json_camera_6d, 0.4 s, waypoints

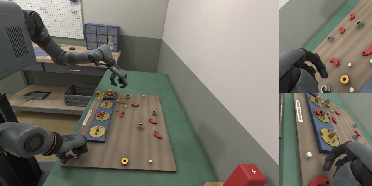R -246 235 519, -8 85 52, 62 -37 69, 13, tips 17 26 108, 26 67 109, 6 44 75, -13 40 67. L -127 -38 839, -10 86 50, -96 -21 17, 12, tips 17 -26 107, 26 -66 109, 6 -44 74, -13 -41 66. Base. Camera 512, 10 -86 -51
{"right": {"position": [-0.246, 0.235, 0.519], "rotation": [-0.784, -0.377, 0.494, 0.616, -0.371, 0.694], "gripper": 0.013, "thumb": [0.017, 0.026, 0.108], "index": [0.026, 0.067, 0.109], "middle": [0.006, 0.044, 0.075], "ring": [-0.013, 0.040, 0.067]}, "left": {"position": [-0.127, -0.038, 0.839], "rotation": [-0.249, 0.468, -0.848, -0.963, -0.209, 0.168], "gripper": 0.012, "thumb": [0.017, -0.026, 0.107], "index": [0.026, -0.066, 0.109], "middle": [0.006, -0.044, 0.074], "ring": [-0.013, -0.041, 0.066]}, "base": [0.000, 0.000, 0.000]}

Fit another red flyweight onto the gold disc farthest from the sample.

{"right": {"position": [-0.246, 0.247, 0.527], "rotation": [-0.783, -0.380, 0.492, 0.616, -0.367, 0.697], "gripper": 0.006, "thumb": [0.017, 0.029, 0.108], "index": [0.025, 0.059, 0.109], "middle": [0.006, 0.044, 0.075], "ring": [-0.013, 0.040, 0.066]}, "left": {"position": [-0.127, -0.037, 0.840], "rotation": [-0.249, 0.468, -0.848, -0.963, -0.209, 0.168], "gripper": 0.012, "thumb": [0.017, -0.026, 0.108], "index": [0.026, -0.066, 0.109], "middle": [0.006, -0.044, 0.074], "ring": [-0.013, -0.040, 0.066]}, "base": [0.000, 0.000, 0.000]}
